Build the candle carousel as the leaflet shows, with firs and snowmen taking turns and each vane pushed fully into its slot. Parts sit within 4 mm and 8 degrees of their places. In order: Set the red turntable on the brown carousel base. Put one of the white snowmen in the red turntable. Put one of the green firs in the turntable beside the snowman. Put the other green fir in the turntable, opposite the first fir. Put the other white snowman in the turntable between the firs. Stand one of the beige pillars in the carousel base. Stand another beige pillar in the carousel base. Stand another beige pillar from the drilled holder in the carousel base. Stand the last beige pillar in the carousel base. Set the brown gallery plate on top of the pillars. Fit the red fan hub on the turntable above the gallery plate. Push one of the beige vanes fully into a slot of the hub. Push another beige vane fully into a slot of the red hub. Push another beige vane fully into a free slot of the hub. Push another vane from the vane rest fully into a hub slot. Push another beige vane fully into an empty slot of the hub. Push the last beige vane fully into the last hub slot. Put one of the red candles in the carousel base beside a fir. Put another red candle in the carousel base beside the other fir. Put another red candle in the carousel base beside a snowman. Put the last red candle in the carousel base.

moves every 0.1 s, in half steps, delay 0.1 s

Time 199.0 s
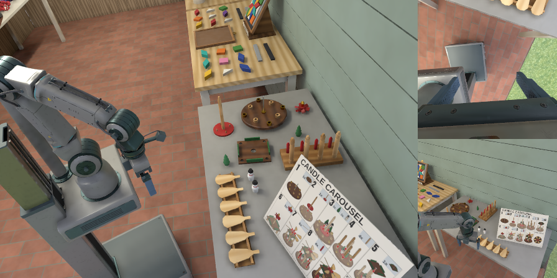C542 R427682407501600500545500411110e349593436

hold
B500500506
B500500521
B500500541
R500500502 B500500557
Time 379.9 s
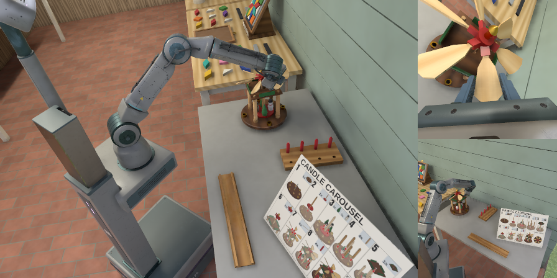C542 R548696544518575563567444549046e455622508

R478500490499534502500
R477500492499534502500
R477500492500534500500e451470513
R479498493500532500500
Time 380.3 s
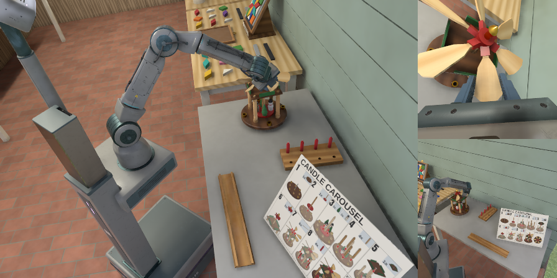C542 R544696542532575557577444530046e445614509

R482500496500526500500
R488500497500518500500
hold
R498500499
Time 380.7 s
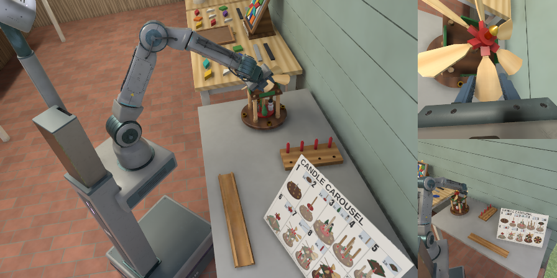C542 R540696541543575550581443515046e437609511

hold
hold
R500500500500502500500
R500500500500502500512
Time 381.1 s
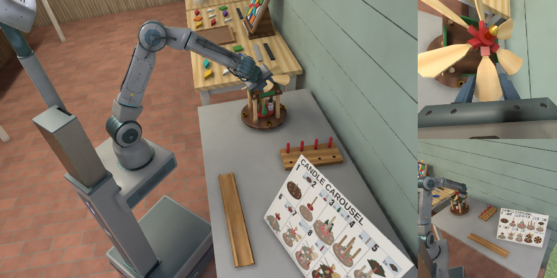C542 R540696541543575550581443514046e437609511

R496502500
R492504499
R494504499
hold
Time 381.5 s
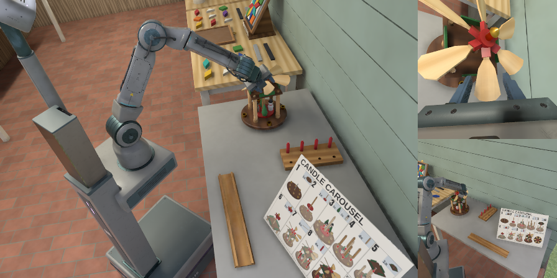C542 R539696540544575549581443514058e437609511

hold
hold
R492488492
R487476485
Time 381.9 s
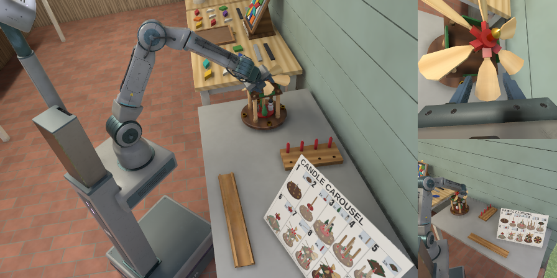C542 R539696540544575549581443514058e436609511

R495470487
R511468496
R534460506
R552450512
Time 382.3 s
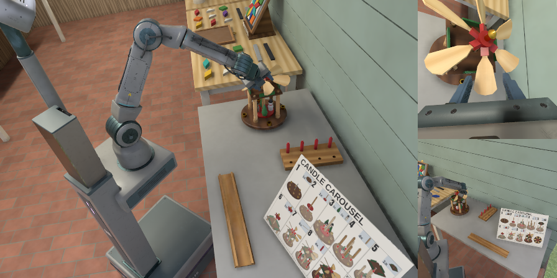C542 R539691538544575550581443514058e434607509

R552454512
R539468511
R519482506500500500500
hold
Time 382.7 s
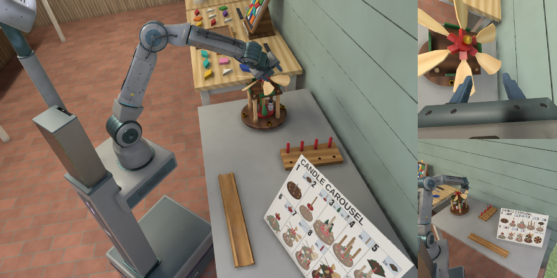C542 R548682541544575549581444514058e438610511

hold
hold
B504500500
B515500500
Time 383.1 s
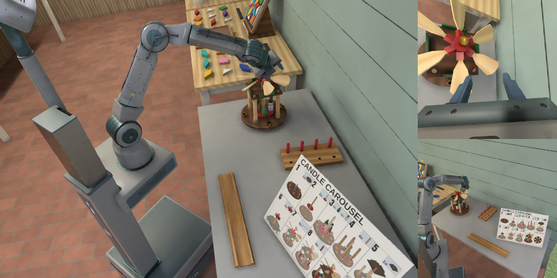C542 R549681541544575549581444514058e439610511

B531500500
B546500500
B555500501
B558500501
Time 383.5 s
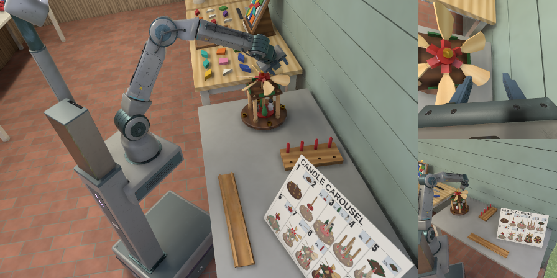C542 R557681552544575550581444514058e446610520

B555500501
B547500500
B533500500
B517500500
